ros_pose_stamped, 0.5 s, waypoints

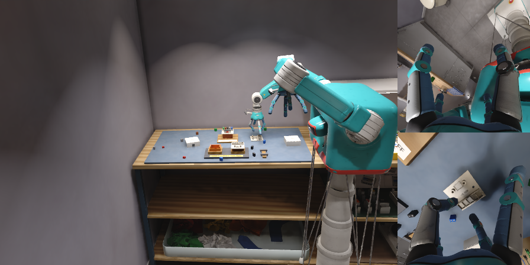R 361 -608 82, -1 1 -100, -99 -17 0, 34, tips 0 -23 123, 93 0 112, 0 24 123, -89 0 115. L 271 60 426, 1 50 -87, -1 -87 -50, 126, tips 0 73 123, 73 0 123, 0 -73 123, -73 0 123. Base. Camera 476 1368 864, 13 -92 -37, -99 -11 -7
right_pose: {position: {x: 0.3606, y: -0.6076, z: 0.0824}, orientation: {x: -0.765, y: 0.644, z: 0.005, w: 0.002}}
right_gripper: {position: 0.0343}
right_thumb: {thumb_x: 0.0000, thumb_y: -0.0235, thumb_z: 0.1233}
right_index: {index_x: 0.0928, index_y: 0.0000, index_z: 0.1115}
right_middle: {middle_x: 0.0000, middle_y: 0.0242, middle_z: 0.1235}
right_ring: {ring_x: -0.0888, ring_y: 0.0000, ring_z: 0.1147}
left_pose: {position: {x: 0.2714, y: 0.0598, z: 0.4255}, orientation: {x: -0.967, y: 0.005, z: -0.003, w: 0.256}}
left_gripper: {position: 0.1261}
left_thumb: {thumb_x: 0.0000, thumb_y: 0.0727, thumb_z: 0.1231}
left_index: {index_x: 0.0728, index_y: 0.0000, index_z: 0.1231}
left_middle: {middle_x: 0.0000, middle_y: -0.0728, middle_z: 0.1231}
left_ring: {ring_x: -0.0728, ring_y: 0.0000, ring_z: 0.1231}
base: {forward: 0.0000, left: 0.0000, turn_left: 0.000}

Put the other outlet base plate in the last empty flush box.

right_pose: {position: {x: 0.3454, y: -0.6304, z: 0.0779}, orientation: {x: -0.729, y: 0.684, z: 0.002, w: 0.000}}
right_gripper: {position: 0.0344}
right_index: {index_x: 0.0941, index_y: 0.0000, index_z: 0.1102}
right_middle: {middle_x: 0.0000, middle_y: 0.0244, middle_z: 0.1235}
right_ring: {ring_x: -0.0929, ring_y: 0.0000, ring_z: 0.1112}
left_pose: {position: {x: 0.2716, y: 0.0599, z: 0.4255}, orientation: {x: -0.967, y: 0.005, z: -0.003, w: 0.257}}
base: {forward: -0.0001, left: 0.0000, turn_left: 0.000}
